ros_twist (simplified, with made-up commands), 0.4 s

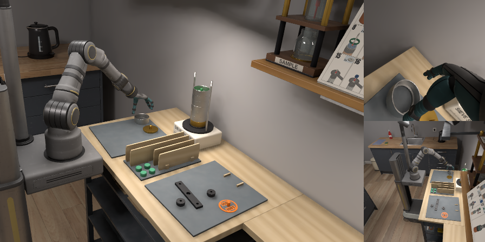R 537 261 921, 12 -1 -99, 99 -4 12, 81, tips 13 -11 103, 20 88 105, 5 89 105. Base. Camera -255 -1155 1663, 54 72 -44, 82 -56 8

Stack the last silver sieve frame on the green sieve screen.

twist: {linear: {x: -0.001, y: 0.003, z: -0.012}, angular: {x: 0.00, y: 0.00, z: 0.00}}
gripper: {position: 0.081}
thumb: {thumb_x: 0.000, thumb_y: 0.000, thumb_z: 0.000}
index: {index_x: 0.000, index_y: 0.000, index_z: 0.000}
middle: {middle_x: 0.000, middle_y: 0.000, middle_z: 0.000}
cmd_vel: {linear: {x: 0.000, y: 0.000}, angular: {z: 0.000}}
